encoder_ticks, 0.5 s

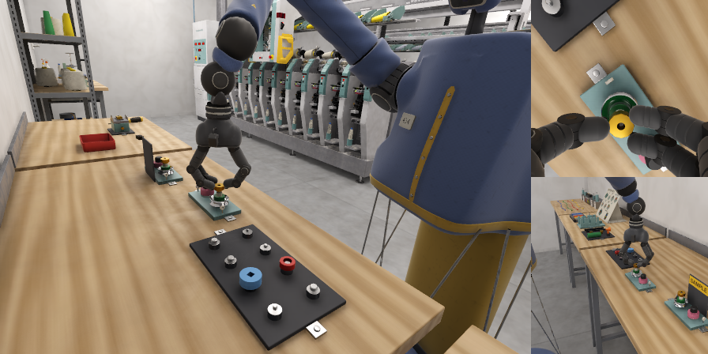R joints 133 14 -136 113 -45 27 -159, 695 -44 68, 0 0 -100, 94 -33 0, 18, tips 0 -21 159, 15 19 161, -15 19 160. Torso joints 569. Camera 770 657 365, -25 -90 -36, -97 25 5
3563,2210,499,3333,1537,2352,244,18,0,-21,159,15,19,161,-15,19,160,569

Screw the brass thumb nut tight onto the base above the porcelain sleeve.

3503,2259,592,3325,1423,2324,773,2,0,-6,149,15,5,153,-15,6,153,569
